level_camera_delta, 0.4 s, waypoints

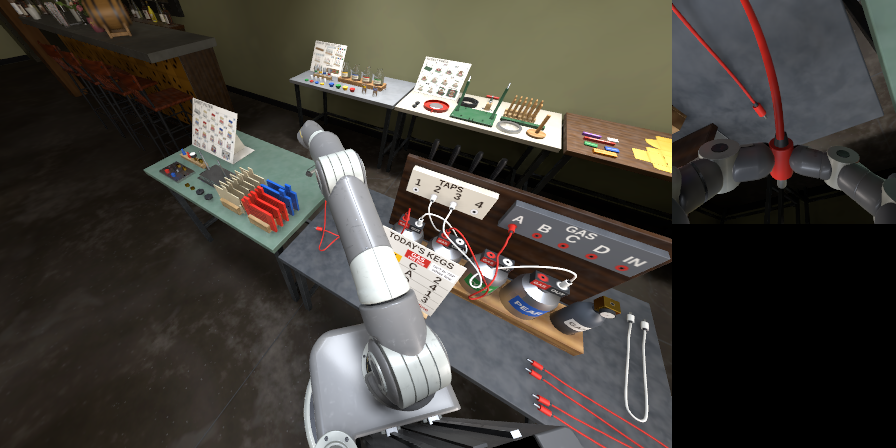R 12 683 819, 37 92 16, -38 -1 93, 10, tips 0 -19 157, 30 95 177, 0 14 161, -30 101 174. Base. Camera 1669, 0 77 64, 100 0 0

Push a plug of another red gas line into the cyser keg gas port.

R495417464501501497490t500514492i500500499m500477486r500500500 B500500500
